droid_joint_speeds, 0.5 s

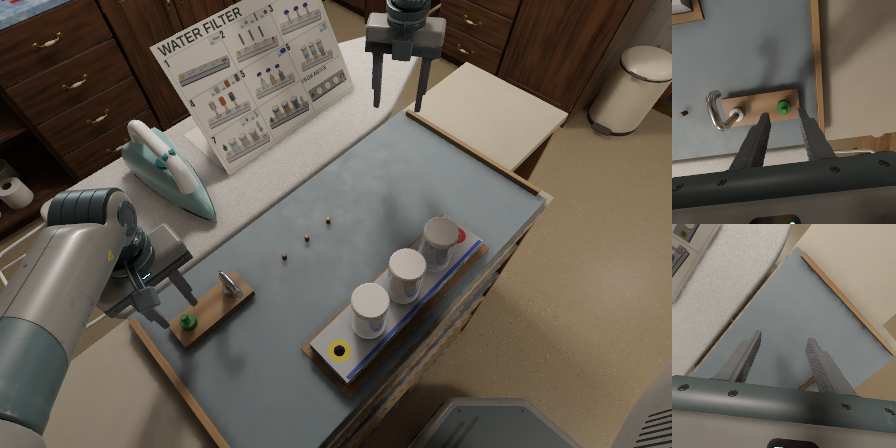R joints 108 34 -113 81 -73 80 99, 700 -252 177, 0 0 -100, -83 -55 0, 70. L joints 101 40 -112 84 -80 76 -139, 687 304 102, 0 0 -100, 0 100 0, 43. Torso joints 745. Base. Camera 303 286 738, 41 -37 -83, -70 -71 -3

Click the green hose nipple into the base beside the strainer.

[0.00, 0.00, 0.00, 0.00, 0.00, 0.00, 0.00, 0.45, -0.08, -0.01, -0.01, -0.01, -0.05, -0.07, 0.01, 0.67, 0.000, 0.000, 0.000, 0.000]
